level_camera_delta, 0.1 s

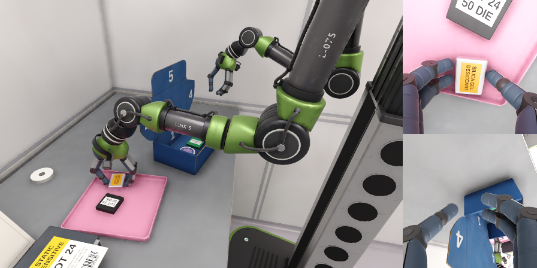R 81 359 919, -28 92 -28, 69 -1 -72, 30, tips 0 -24 146, 12 23 146, -12 23 146. L -217 491 511, 0 100 0, -99 0 -11, 43, tips 0 30 146, 12 -30 147, -12 -29 147. Base. Camera 512, 3 53 85, 100 -6 0

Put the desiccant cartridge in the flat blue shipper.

R500500500500500500499t500500500i500500500m500500500 L500500500500500500490t500494500i500505500m500505500 B500500500
